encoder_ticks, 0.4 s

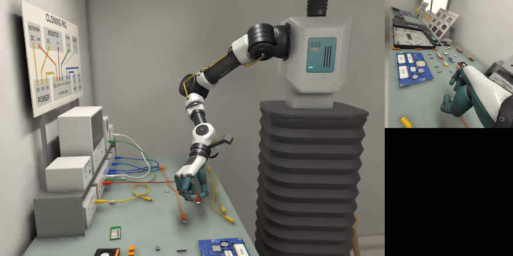R joints -50 47 113 -31 -31 112, 279 -392 73, 32 17 -93, 78 -60 17, 15, tips 18 26 106, 17 68 107, 7 43 74, -10 40 66, -22 40 59. Torso joints 444. Base. Camera 1106 -347 470, -98 -7 -21, -7 100 0
1479,2580,3338,1697,1695,3317,15,18,26,106,17,68,107,7,43,74,-10,40,66,-22,40,59,444,0,0,2048

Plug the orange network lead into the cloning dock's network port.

1499,2505,3364,1747,1644,3360,15,18,26,106,17,68,107,7,43,74,-10,40,66,-21,40,59,444,0,0,2048
